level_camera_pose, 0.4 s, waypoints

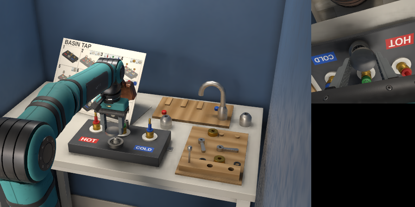R -154 737 1174, -1 100 0, -96 -1 28, 51. Camera 837, 0 47 88, 100 0 0
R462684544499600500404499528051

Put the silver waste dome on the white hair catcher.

R464686543500600500404500528041
